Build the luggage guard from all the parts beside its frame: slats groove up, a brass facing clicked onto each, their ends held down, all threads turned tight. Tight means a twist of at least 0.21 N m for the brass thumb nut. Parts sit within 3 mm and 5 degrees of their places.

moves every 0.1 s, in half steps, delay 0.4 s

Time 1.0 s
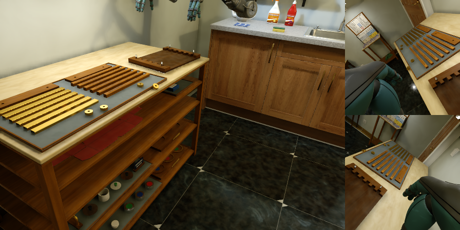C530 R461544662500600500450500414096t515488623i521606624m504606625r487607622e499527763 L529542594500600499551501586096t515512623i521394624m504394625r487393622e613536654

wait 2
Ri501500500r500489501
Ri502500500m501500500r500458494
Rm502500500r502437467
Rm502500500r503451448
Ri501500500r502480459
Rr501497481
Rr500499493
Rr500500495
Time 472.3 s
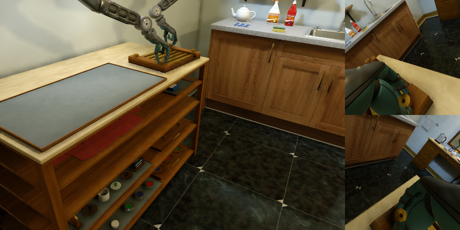C530 R500598671500600500597500476022t515527625i524564625m507564625r490542557e538498705 L487598578500600501411500455021t516473624i525438626m506436625r490458557e399508524

R502500500498616502500 L500500500498618500500
R502500500498616502500 L502500500500620500500
R502500500500616502500e597480483 L502500500500620500500
R502500500500618502500 L502500502500620502500
R502500500501604504500 L502500502500606502500
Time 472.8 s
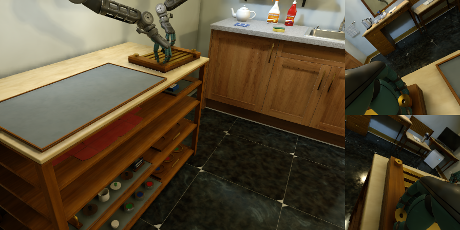C530 R500598671501600501543500410022t514527625i524564625m506564625r490543556e556499705 L488598578501600501409500541021t516473624i525438626m506437625r489457556e392515555

R502500500501560504500 L502500502500564502500
R502498500500520502500
L500500502
hold
Rt504515496
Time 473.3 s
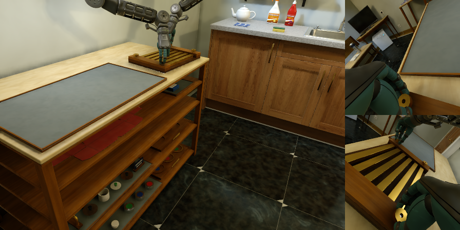C530 R500598671501600500446501416021t514528625i524564626m506564625r490543556e579495700 L488598578501600501488499599021t516474624i525438626m506437625r489457556e405521588

R502500498500500500500
hold
L503500504
hold
hold
R502500500500498500500t504513497 L502500502500498500500t500488497i498507498m500506498
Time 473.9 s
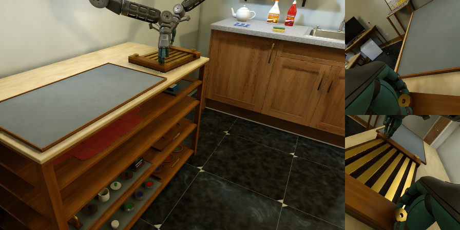C530 R500598671500600500439500421021t514528625i524564626m506565625r490543556e581494699 L488597578501600501498499600021t516473624i525438626m506437625r489457556e408522591

R502500500500492500500t502506499i499497499m500497499 L502500502500492500500t500494499i499503499m500503499
R502500500500474500500t500499500i500501500m500501500 L502500502500474500500t500501500i500499500m500499500
R502500500500452498500t500498500i500503500m500503500 L502502502500454498500t500503500i500498500m500498500
R500500498500424498500t500496500i500504500m500504500e442512519 L502502500500426498500t500505500i500496500m500496500
R498500498502404500500t500492500i500508500m500508500r500499503 L500500500500404500500t500508500i500489499m500491499r500501503
R496498501500394500500t500494500i500506500m500508500r500498506 L498500500500392500500t500504500i499490499m500492500r500501505
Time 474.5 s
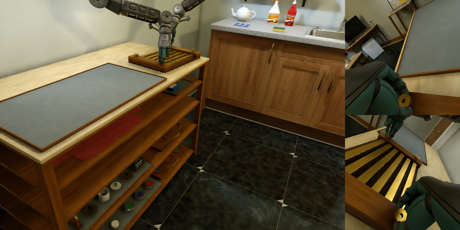C530 R500598671500600500442500419023t515527625i524565626m506565625r490543556e581494699 L488597578500600500494500600022t516473624i525437626m506436626r489457556e408522590

R498500498500390498500t500497500m500504500r500498507e408514518 L500500498500390500500i499495499m500496500r501501505
R500500500502390498500r500499506 L502500498500390500500i499500500r501501505
R498500500502390498500m500499500 L500498498500390500500r500501505
R500500500502392498500r500500502e414502505 L500498498500392498500r500501504
R500500500502394498500 L500500498500396498500i500501500
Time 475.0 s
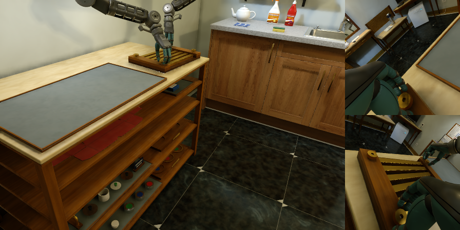C530 R500598670500600500514500401039t514520625i524573626m506574625r490541560e566498703 L488598578500600501427500568040t516480624i524425625m506426625r489458560e396519570

R500500502502404498500r500500501 L502500500500404500500
R500500500502412498500 L504500499502412500500
R500500500502418500500 L502500498502416502500e554476403
R498500500502418500500 L500500498500418502500e552478421
R498500502502420500500 L500500502500418500500e560484432
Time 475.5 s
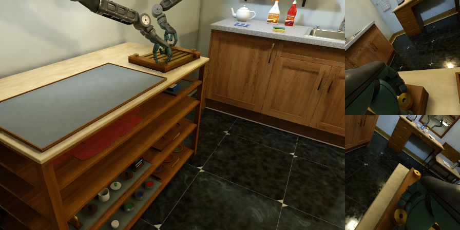C530 R500598671500600500589500455039t514520625i524574626m506574625r490540565e545499705 L487598579500600500402500480039t516480624i524426625m506426625r490460566e394512537

R500500500502418500500 L504500501502416500500e581484425
R500500500502414500500 L504500499502412502500
R500500500502418498500e460480502 L502498498500418502500
R500500500502450498500 L500500498500448502500
R498500502500482500500 L498500502
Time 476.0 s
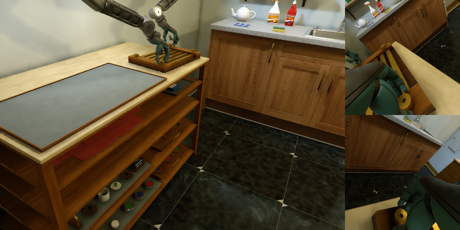C530 R500598671500600500596500527039t514520625i524574626m506574625r490540566e532497705 L487598578500600499442500419039t516480624i524427625m506426625r490460566e407506514

L498500502500496502500
hold
L502500500
Rt501507500i499494500m500495500 Lt499495500i500505500m500505500
hold
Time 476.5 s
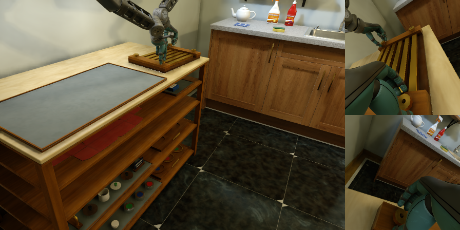C530 R500598671500600500574500567039t514520625i524574626m506574625r490540566e525494705 L487598578500600500484500401039t516480624i524427625m506426625r490460566e425503501

Rt500506500i500494500m500495500 Li500505500m500505500
Rt500506500i500494500m500495500 Lt500496500i500505500m500505500
Rt500501500i500494500m500495500 Lt500501500i500505500m500505500
Ri500494500m500495500 Li500505500m500506500
Rt500504499i500497499m500499499 Li500505500m500506500
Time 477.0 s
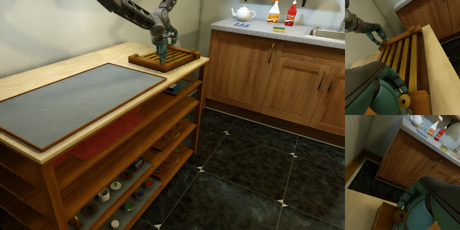C530 R500598671500600500574500567029t515525625i523568626m506569625r490540566e525494705 L487598578500600500484500401030t515476624i524431625m506431626r490460566e425503501

Rt501512497i499497498m500498498r500500499 Li500505500m500506500
R500500498t501517496i499495498m500496498r500500497 Lt501496500i500501500m500502499
Rt501518495i499493498m500494498 Lt501491499i499503499m500503498r500500499
Ri499492498r500500497 Lt501486497i499505498m500505497r500500497
Rr500500497 Lt501486496i499507497m500507496
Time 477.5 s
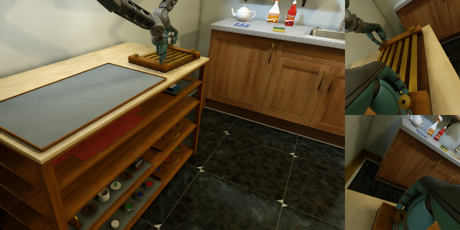C530 R500598671500600500574500567023t515526625i524563626m506565625r490540566e526494705 L487598579500600500484500401025t515478624i524438626m506438626r490460566e425503501

R502500500500508500500r500500497 L502500498500508500500t501485496i499509497m499509496r500500497
R502500500500540500500r500500497 L502500498500538500500r500500497
R502500498500572500500 L504500497500572498500t501486497e409514555
R502500498500584500500m500493498r500501497 L502500498500586498500m500509497r500500497
R504500497498582500500 L501500496500584498500e405518580
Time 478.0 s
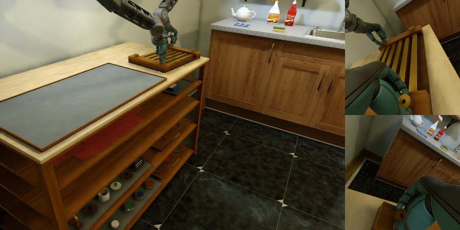C530 R500598671500600500575500567021t515528625i524564626m506565625r490541561e525494705 L487598578500600500484500401022t515475624i524438625m507438625r490460563e425503501

R504500497498580500500 L501500496500580500500m500508497r500499497e429516574
R502500498498578502500t502516496r500501499 L501500496500580498500e442516572
R501500496500580502500 L499500496500582498500e451518578
R501500496498580502500 L500500498500582498500r500499499
R501500496498588502500 L500500498500590500500
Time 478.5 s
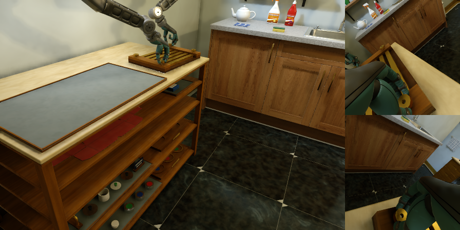C530 R500598671500600500599500510021t515528625i524563626m507565625r490541557e532497705 L487598578500600500429500429021t515475624i524438625m506439626r490460559e407506514

R502500498498600502500e567500502 L500500498500602500500e468530634
R500500498498610502500 L500500498500614500500
R500500498498614502500 L500500500500618500500
R500500498498616502500 L500500500500620500500
R500500498498616502500e595484485 L498500500500620500500
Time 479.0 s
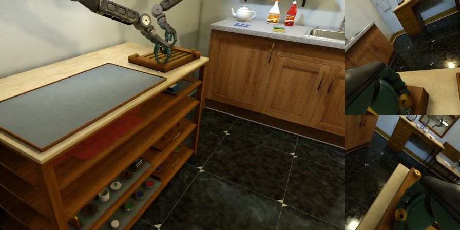C530 R500598671500600501579500439021t515528625i524563625m507565625r490542556e545500705 L488598578500600501400500497021t515474624i524438625m506439626r490458556e394511536

R500500500500616502500 L498500502500620502500
R500500500500616502500 L499500504500620502500
R500500500501592504500t503517495r499501499 L499500504500596502500
R500500502501548504500 L499500506500550502500
hold
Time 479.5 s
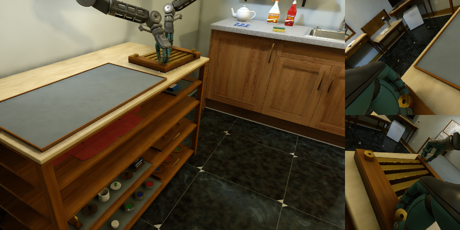C530 R500598671501600500489500401021t514528625i524563625m507565625r490542556e567498703 L488598578502600502447500585021t515475624i524438625m506439626r490458556e396519572

R498500500t504515496m499492497
hold
R500500500500498500500t502508498i499496499m500496499 Lt500493499i499505499m500504499
R500500500500496500500t499500500i501500500m501500500 L501500506500496500500t500501500i500501500m500501500
R500500500500484500500t499498500i500502500m501503500 L501500506500484500500t500502500i500498500m500498500
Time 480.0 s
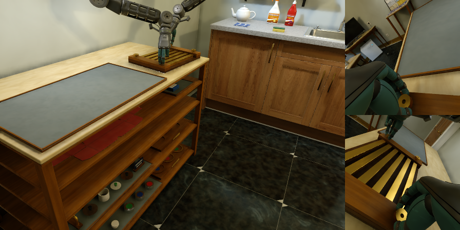C530 R500598670501600499440500420021t514529625i524563626m506566626r489543555e581494699 L488598577501600500499500600021t515475624i524438625m506439626r490458556e408521592

R500500500502464500500t500497500i500504500m500505500 L501500504502464502500t500504500i500496500m500496500
R498500500502438500500t500492500i500510500m500509500r500499503e452510518 L503500504502438502500t500508500i500489499m500489499r500501502
R498500498500412498500i500508500m500506500r500499505 L502500502500412500500t500505500i499490499m500488499r500501505
R496498501500396498500t500496500m500502500r501499505 L500500498498396498500t500501500i499494500m500493499r500501505
R498500498500390498500i499501500r501499505 L498500498500390500500t500498500m500499500r500501506
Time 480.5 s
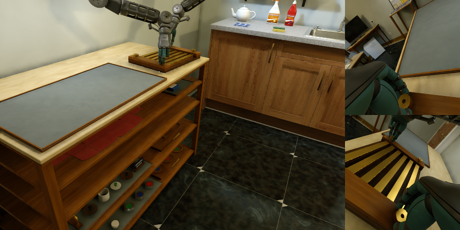C530 R500598670500600500447500415025t514526625i524565626m507568626r489543555e580495699 L488598578501600500491500600025t515476624i525436626m506436626r490458556e407521591

R500500498502388498500r500499505e405510517 L502500498500388500500i500501500r500501505
R500500500502388498500r500499504 L502500500500388500500
R498498500502392498500r500499503 L500500500500392500500
R500500500502396498500 L502500500500396500500
R502500500502400498500e427496501 L504498499502400498500
